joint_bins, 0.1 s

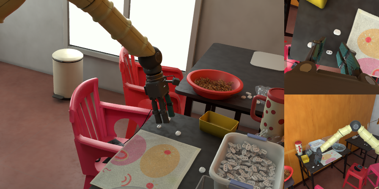R joints 133 8 5 88 -40 -37 -106, 897 -316 56, 24 -25 -94, -73 -69 0, 45. Torso joints 447. Camera 319 -1402 764, 36 82 -45, 93 -37 7

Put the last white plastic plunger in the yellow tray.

127 128 128 128 127 130 127 68 128
